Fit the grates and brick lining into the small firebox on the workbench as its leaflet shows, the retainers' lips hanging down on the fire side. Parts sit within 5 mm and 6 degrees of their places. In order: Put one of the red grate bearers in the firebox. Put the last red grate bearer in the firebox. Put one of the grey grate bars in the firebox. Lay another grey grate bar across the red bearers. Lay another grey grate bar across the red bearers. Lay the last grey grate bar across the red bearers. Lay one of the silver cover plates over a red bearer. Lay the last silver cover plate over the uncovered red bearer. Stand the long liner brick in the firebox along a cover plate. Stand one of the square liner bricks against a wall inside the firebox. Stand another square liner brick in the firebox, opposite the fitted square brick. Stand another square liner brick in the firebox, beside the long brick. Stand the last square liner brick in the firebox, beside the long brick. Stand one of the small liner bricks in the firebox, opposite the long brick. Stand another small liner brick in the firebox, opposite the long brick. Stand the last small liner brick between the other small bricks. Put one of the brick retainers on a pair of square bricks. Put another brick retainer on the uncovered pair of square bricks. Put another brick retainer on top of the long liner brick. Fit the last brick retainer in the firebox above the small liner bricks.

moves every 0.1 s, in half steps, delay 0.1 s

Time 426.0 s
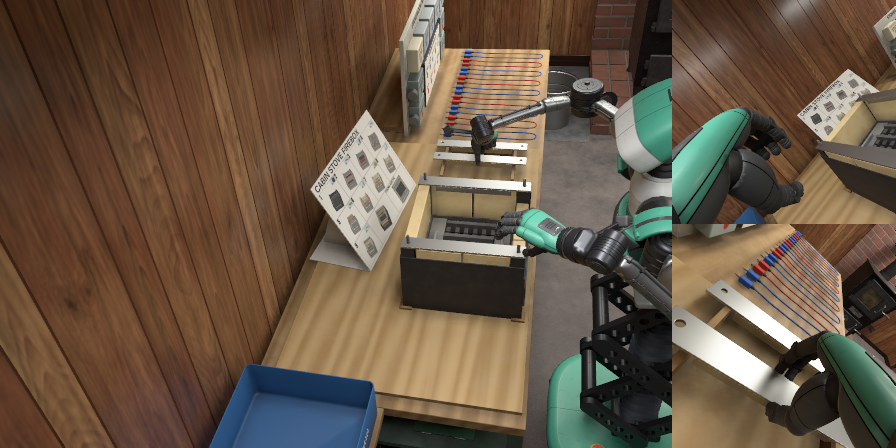C539 R580826720502600508524491597032t515523624i524570626m506570625r490542556l478542551e657773707 L567739517464582544554557438042t515482625i522425626m504425625r487424622l472423609e654768457

R498478494500498500500
R491458490500496500500
R476444473500488500500
R460440457498480501500e473478491
R448434443498474501500e465472486
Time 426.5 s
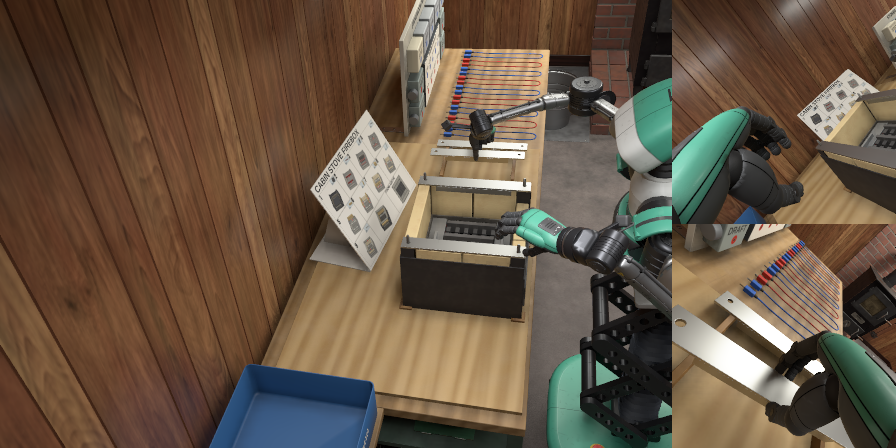C539 R577818716501600508518492598032t515523624i523570626m506570625r489542556l478542551e656772707 L567739517464582544554557438042t515482625i522425626m504425625r487424622l472423609e654768457

R443432439500472500500
R440430435500470500500
R440430435500470500500
R440430435498470501500
R440430435498470501500
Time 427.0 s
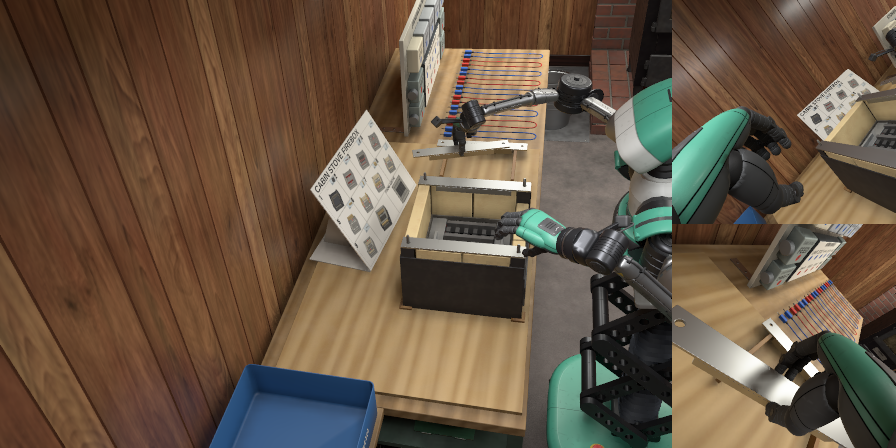C539 R561801700500600508492492599032t515523624i523570626m506570625r489542556l478542551e644765702 L567739517464582544554557438042t515482625i522425626m504425625r487424622l472423609e654768457

R440430435498470501500e458464466
R440430435501470502500
R440430435501470502500
R440432435500470500500
R440430435498470501500
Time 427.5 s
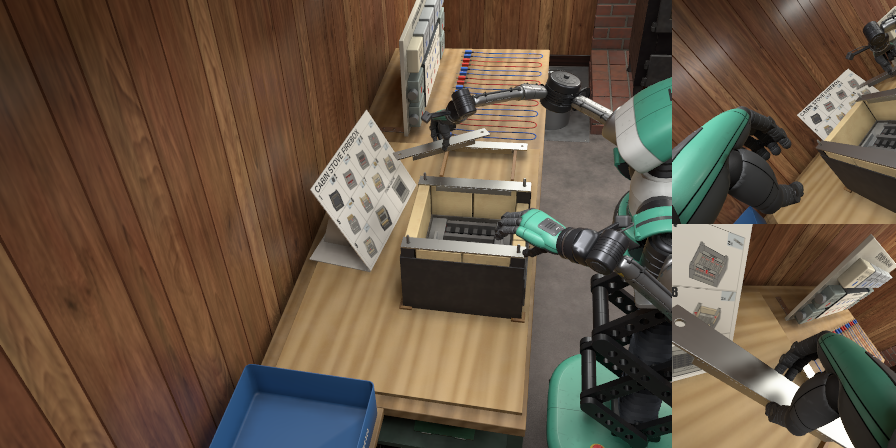C539 R545784683498600507466493594032t515523624i523570626m506570625r489542556l478542551e632757692 L567739516464582544554557438042t515482625i522425626m504425625r487424622l472423609e655768457

R443432432499470502500
R447438425499468502500
R453446417501466502500e469468444
R462460409501466502500
R472474402500466500500
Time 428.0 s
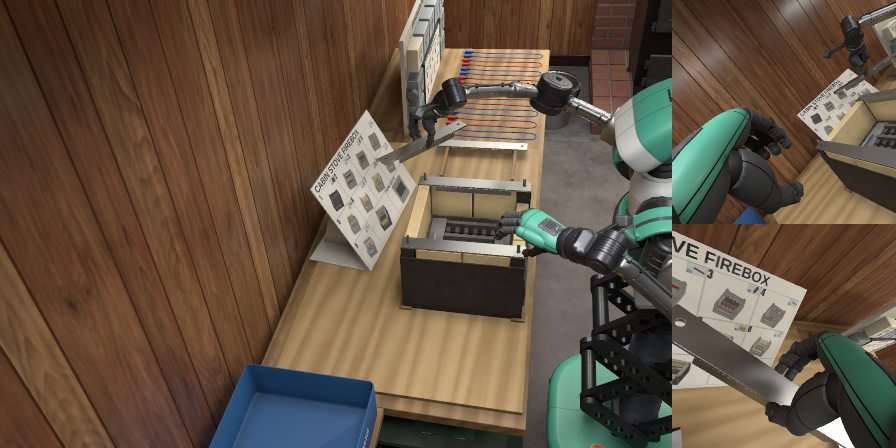C539 R530769663496600505440494580032t515523624i523570626m506570625r489542556l478542551e622750677 L567739517464582544554557438042t515482625i522425626m504425625r487424622l472423609e654768457

R481486395498466501500
R489494393498464501500
R491496393498464501500e485494465
R491496393498464501500
R491496393500466500500
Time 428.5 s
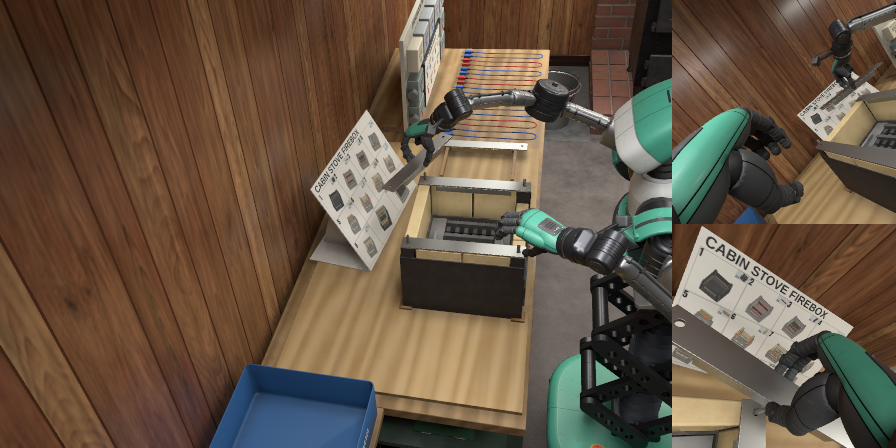C539 R526767635496600503418495556032t515523624i523570626m506570625r489542556l478542551e616748666 L567739517464582544554557438042t515482625i522425626m504425625r487424622l472423609e654769457

R489496393500466500500
R491496401498468501500
R492496413498470501500
R494496431498476501500
R497496449498484501500e497492472
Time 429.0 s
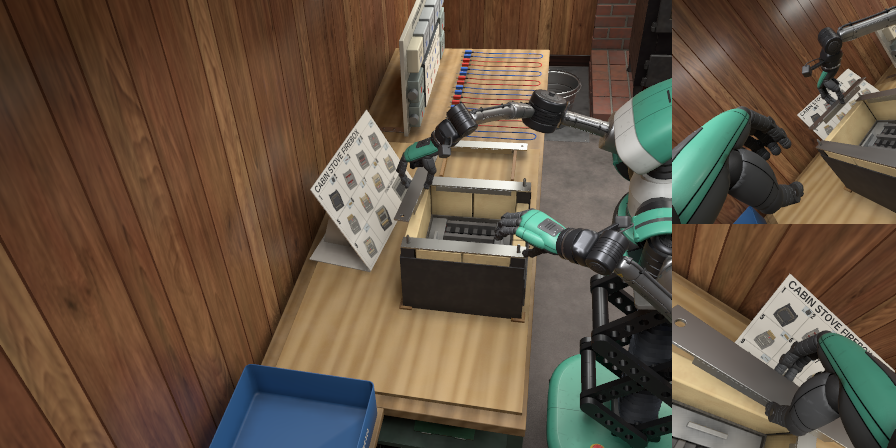C539 R523767609496600501405496530032t515523624i523570626m506570625r489542556l478542551e612748654 L567739516464582544554557438042t515482625i522425626m504425625r487424622l472423609e654769457

R499496473500492500500e499494488 Le502498501
Re501498498 Le502500499
hold
hold
hold
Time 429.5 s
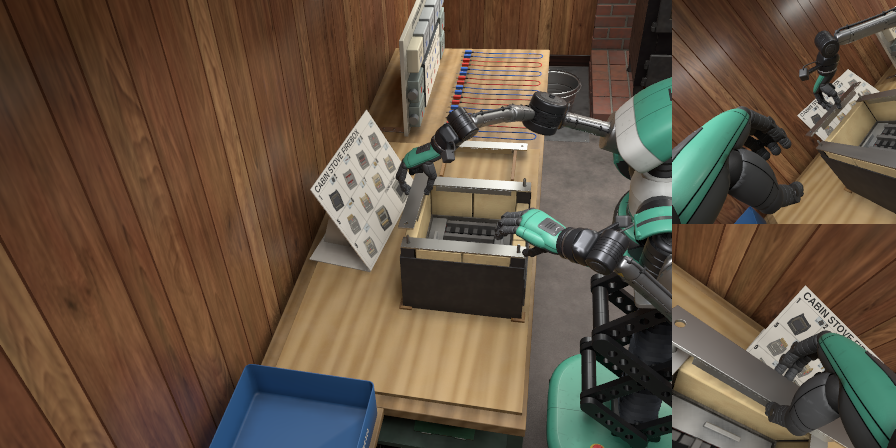C539 R523767605496600501403496525032t515523624i523570626m506570625r489542556l478542551e611748650 L567739516464582544554557438042t515482625i522425626m504425625r487424622l472423609e654768457

hold
R500506500501498502500
R500518500499496502500t501529490i499485496r500501500
R500522500498496501500
R500518500499496498500
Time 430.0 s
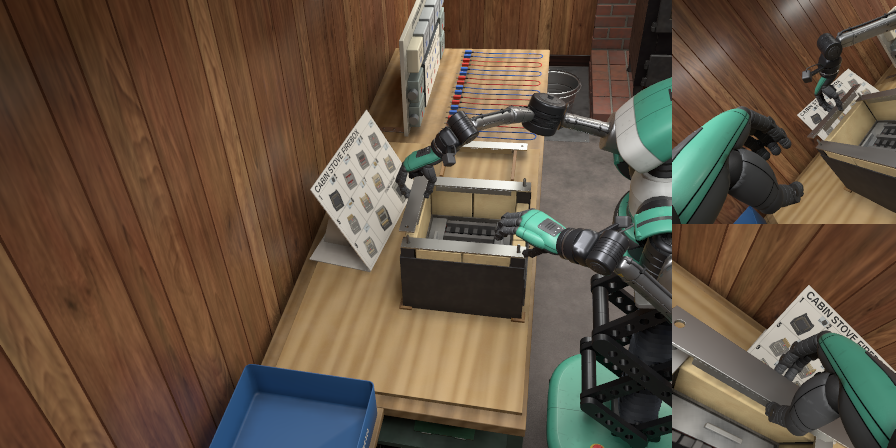C539 R522770604495600500403495523032t515523624i524570626m506570625r490543556l478542551e611749652 L567739516464582544554557438042t515482625i522425626m504425625r487424622l472423609e654769457

R500510500
R502504499
R502502499
R502502499t504529491
R502504499
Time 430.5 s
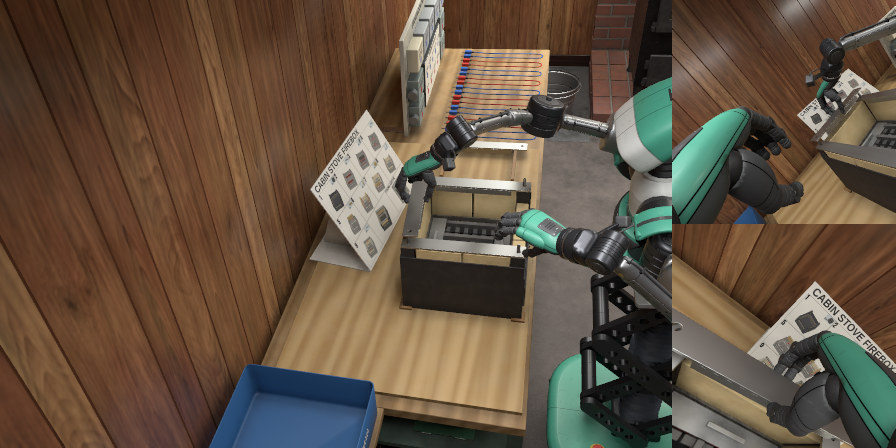C539 R522773604496600500403496522032t514523624i524570626m507570626r490543556l478542551e611751653 L567739516464582544554557438042t515482625i522425626m504425625r487424622l472423609e654768457

R502506499
R502510499
R502510501
R502508501
R501506502500500500500
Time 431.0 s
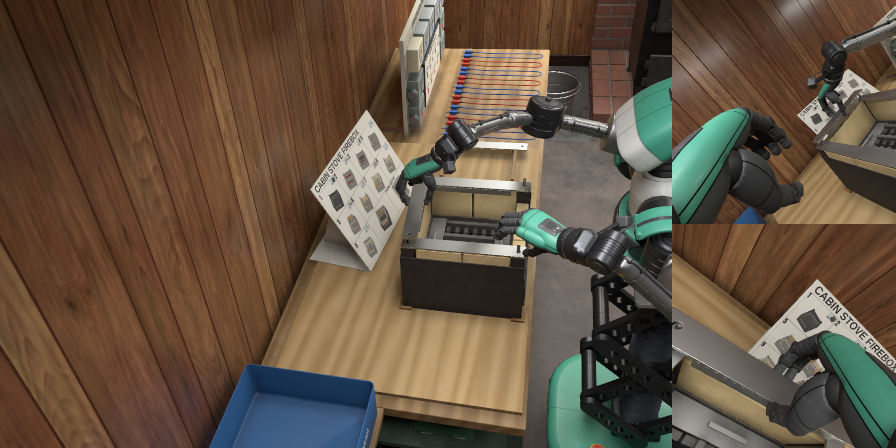C539 R522775604495600500403495522032t515523624i525570626m507570625r490543556l478542551e610753654 L567739516464582544554557438042t515482625i522425626m504425625r487424622l472423609e654768457

R500506500
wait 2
R501498502
R501490502
R500484500
R502480499t504529491m499486495
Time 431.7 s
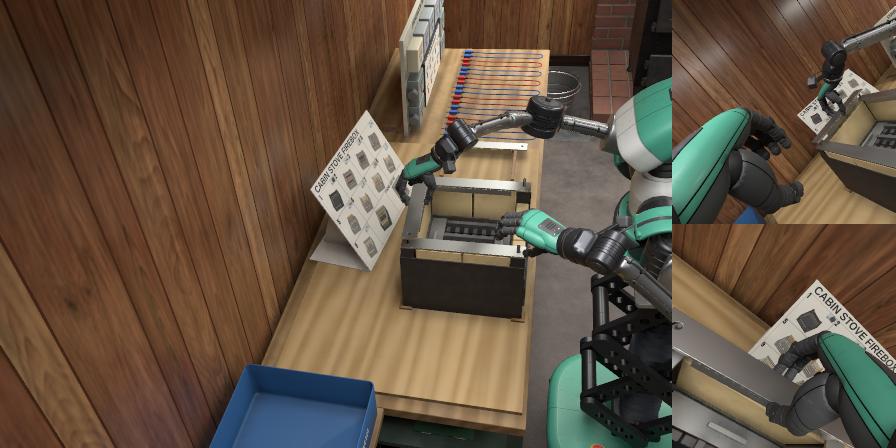C539 R522775604495600500403495522032t515523624i525570626m507570625r490543556l478542551e610753653 L567739516464582544554557438042t515482625i522425626m504425625r487424622l472423609e654769457

R504484499
hold
hold
hold
R502494499503502503500
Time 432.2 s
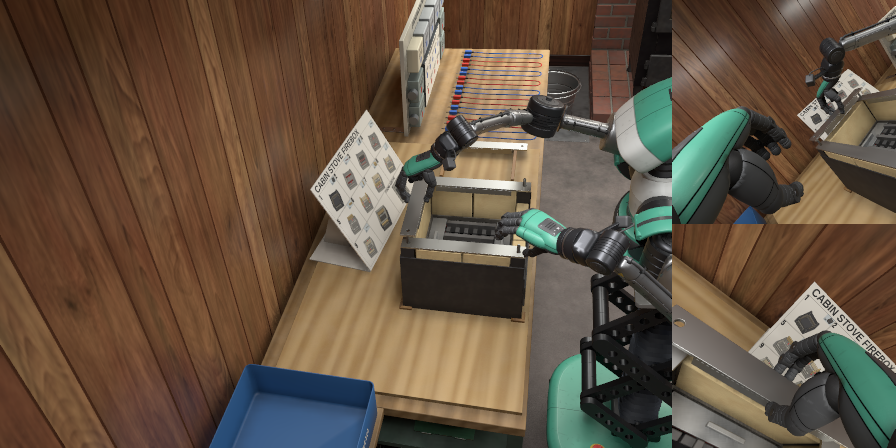C539 R522773604495600500403495522032t516523624i525570626m506570625r490543556l478542551e610752653 L567739516464582544554557438042t515482625i522425626m504425625r487424622l472423609e654769457

R502492499506504507500
R504494499
R502500499502500501500
R500504500
R500504500
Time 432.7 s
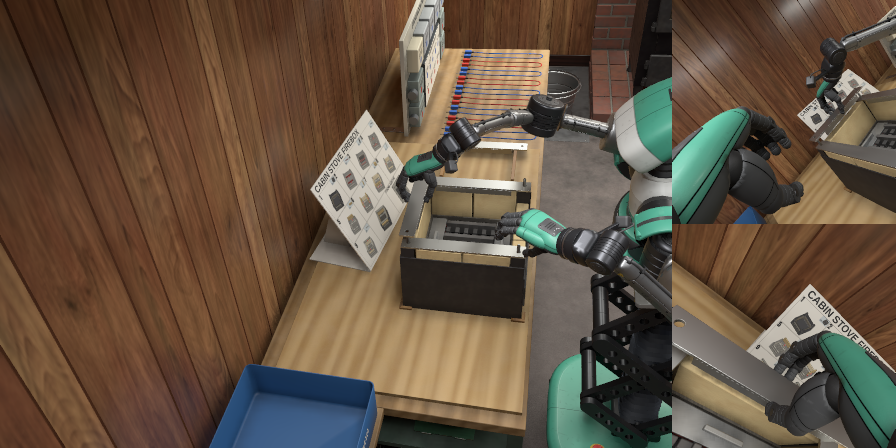C539 R522773604492600503403492523032t516523624i524570626m506570625r490543556l478542551e611751653 L567739516464582544554557438042t515482625i522425626m504425625r487424622l472423609e654768457

R502504499
R502506499e503496505
R504508499
R502510501
hold
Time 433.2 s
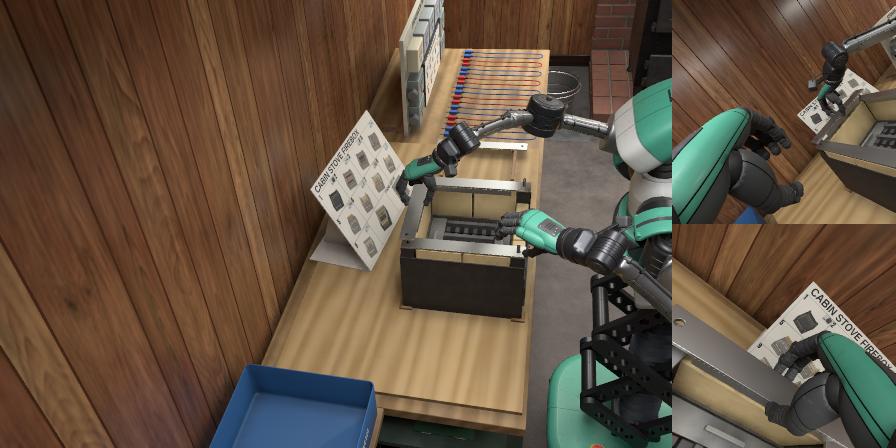C539 R522776604492600504403492523032t516523624i524570626m506570625r490543556l478542551e611752654 L567739516464582544554557438042t515482625i522425626m504425625r487424622l472423609e654769457

hold
hold
R500504500
R500512500
R500516500
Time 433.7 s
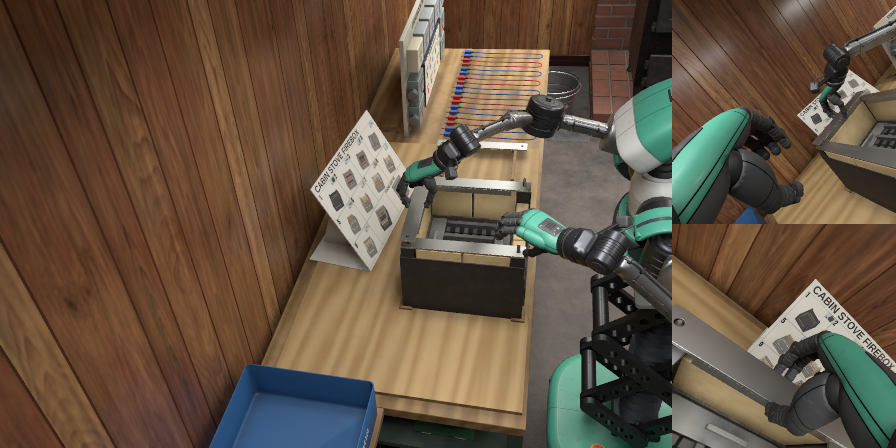C539 R522778604492600503403492523032t516522624i524570626m506570625r490543556l478542551e611752654 L567739516464582544554557438042t515482625i522425626m504425625r487424622l472423609e654769457

R500512500
R501510502
R501508502
R500504500
hold
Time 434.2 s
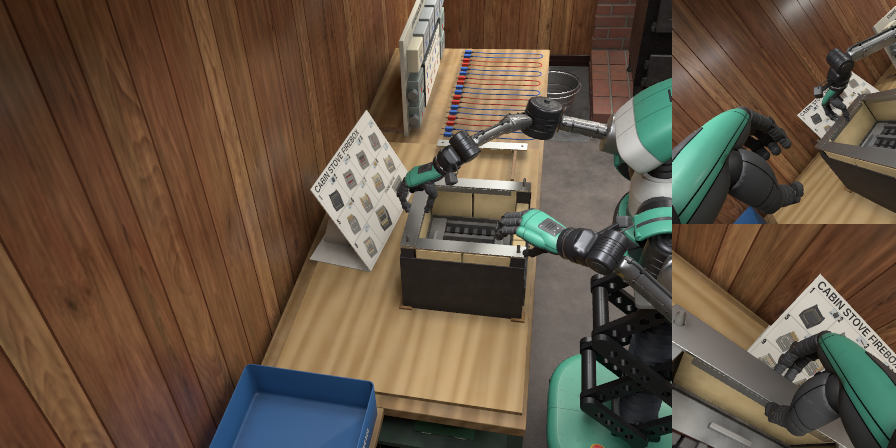C539 R522781604492600503403492523032t516522624i524570626m506570625r490543556l478542551e610754655 L567739516464582544554557438042t515482625i522425626m504425625r487424622l472423609e654769457

hold
Rt501515496i499493498m500493498 L505508486
R500494500t500499500i500499500m500499500 L509518471
R502480499i500501500m500501500 L514528453
R502462501t500499500i500502500m500502500 L518534442
R510442514500494500500t500499500i500503500m500503500 L523540432
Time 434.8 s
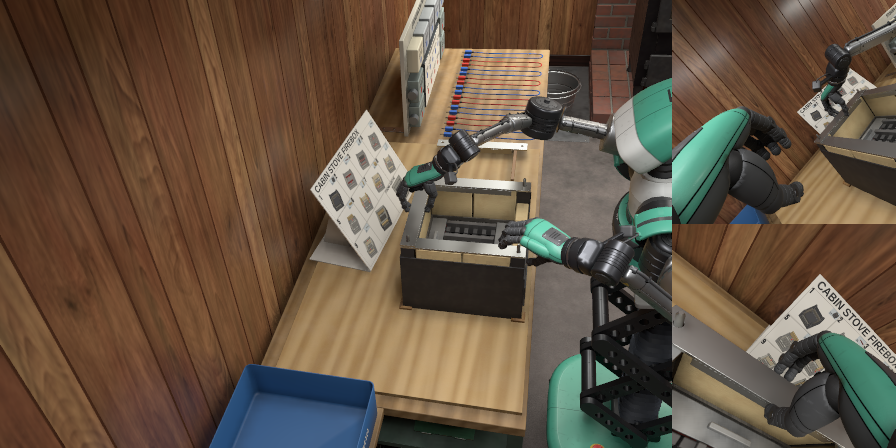C539 R522780604493600503403492523035t516520625i525570626m506570626r490543556l478542551e610754655 L568743511463582544554557438042t515482625i522425626m504425625r487424622l472423609e659771458

R517438533500486500500t500496500i500506500m500506500r500499502l500499501 L524542427
R530452560499476498500t500496500i499505500m500505500r500500504l500499503 L523542430498500501500
R540470582499468498500r500499504e538502598 L521538439
R548486595499462498500r501497504l501499506 L516530452
R548496597499462498500r500497504 L512520466
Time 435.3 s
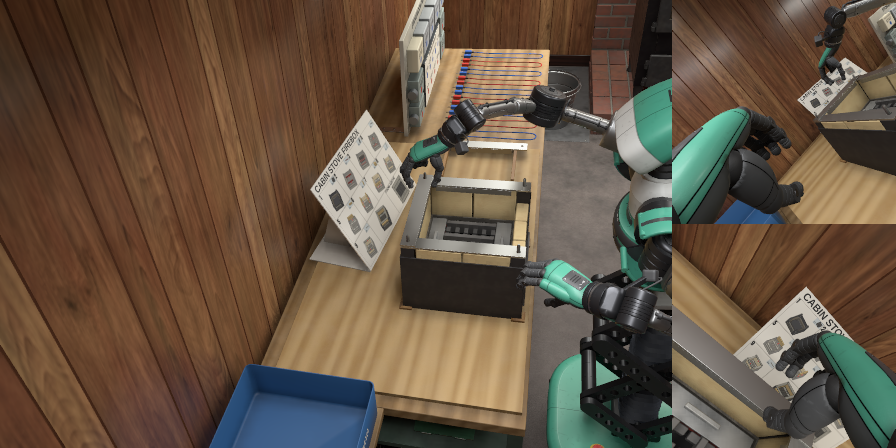C539 R528768615492600502401492507045t516517624i524576626m506576626r490542560l478541554e616751667 L574753493463582544553558438042t515482625i522425626m504425625r487424622l472423609e670776460

R548502597499462496500r500498504l500500503 L506510482500500500500
R548506595499460496500r500500502l500500502
R550510595499460496500t499501500r500500502e558530570 L499500498
R550512595499462496500e559524561
R550512595499462496500r500501501l501499501
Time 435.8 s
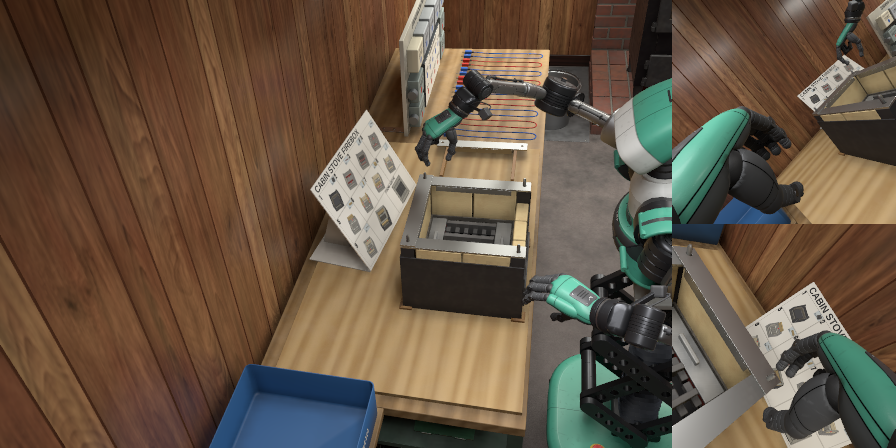C539 R540768640494600500404494472045t515516624i524577626m506576626r490540564l478540559e630759690 L576756488463582544553558438042t515482625i522425626m504425625r487424622l472423609e672778460

R548514595499462496500r500501501
R548514595501462496500
R547514593501462496500
R547514593501462496500
R548514595501462496500
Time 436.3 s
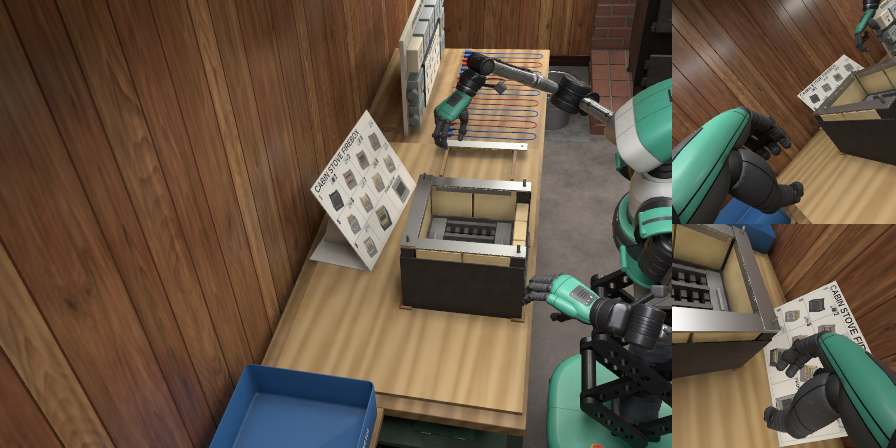C539 R553771665496600498419496441044t515517624i524577626m506576626r490540566l479539560e643765701 L576756488463582544553558438042t515482625i522425626m504425625r487424622l472423609e672778460

R550514595501462496500
R549514593501462498500e517498510
R547516593501462498500e510496506
R547518593501462498500e501496502
R547520591501462498500e498494499
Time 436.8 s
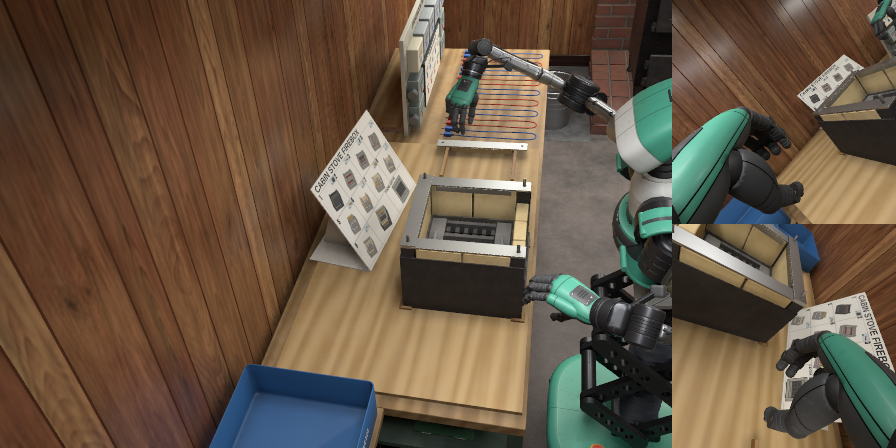C539 R566775690498600499444498417044t515517624i524577626m506576626r490540566l479539560e649767704 L576756488463582544553558438042t515482625i522425626m504425625r487424622l472423609e672778460

R546522589503462497500
R544526581503466497500
R537532569503470497500
R524538543503482497500
R509538518501492498500
